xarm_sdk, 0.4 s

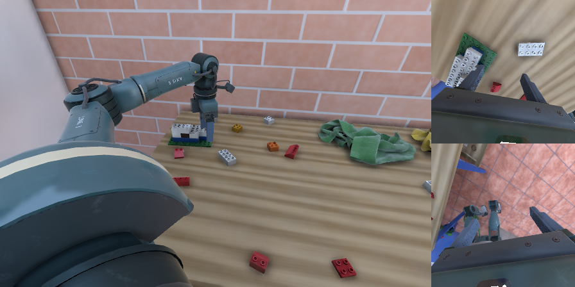R 330 -301 278, 0 0 -100, 0 -100 0, 110. L 410 573 87, 0 0 -100, -35 -94 0, 79. Base. Head 54 34. Camera 81 71 447, 49 67 -57, 81 -59 0
right.set_servo_cartesian([329.7, -301.2, 278.0, -180.0, 0.0, -0.1])
right.set_gripper_position(850)
left.set_servo_cartesian([410.4, 573.0, 86.5, 179.7, 0.1, -20.6])
left.set_gripper_position(612)
base.move(0.0, 0.0, 0.0)
head.move(53.9, 34.4)

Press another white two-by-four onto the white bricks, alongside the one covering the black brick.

right.set_servo_cartesian([329.8, -301.2, 277.8, -180.0, 0.0, -0.1])
left.set_servo_cartesian([435.6, 500.8, 58.0, 179.6, -0.1, -7.1])
base.move(-0.1, 0.0, 0.0)
